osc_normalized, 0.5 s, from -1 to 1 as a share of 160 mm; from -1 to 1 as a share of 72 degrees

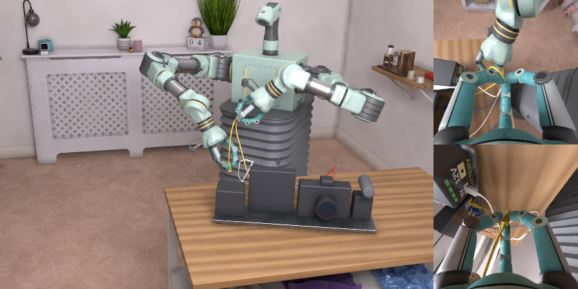R 483 32 110, -3 53 -85, -98 -18 -8, 15, tips 0 -14 147, 14 8 147, -14 8 147. L 442 49 274, 16 -69 -71, -51 -67 54, 0, tips 0 6 133, 5 -5 132, -7 -4 135. Base. Camera 2039 725 854, -84 -40 -36, -44 90 2

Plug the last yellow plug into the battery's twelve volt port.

[0.000, 0.000, 0.000, 0.000, 0.000, 0.000, 1.00, 0.000, 0.069, -0.036, -0.085, -0.052, -0.053, 0.086, -0.049, -0.053, 0.000, 0.000, 0.000, 0.000, 0.000, 0.000, 0.79, 0.000, 0.000, 0.000, 0.000, 0.000, 0.000, 0.000, 0.000, 0.000, 0.000, 0.000, 0.000]
